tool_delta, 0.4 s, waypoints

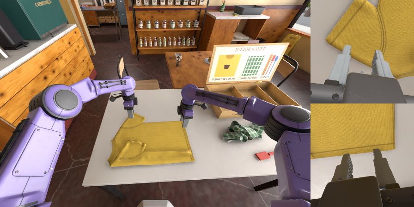R 167 584 414, 1 99 -13, -6 13 99, 38. L -148 583 477, 1 99 -13, 5 -13 -99, 38. Base. Head 0 46. Camera 652, 0 72 70, 100 0 0

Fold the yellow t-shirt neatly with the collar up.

R501545529485500500500 L500450528515500500500 B500500500
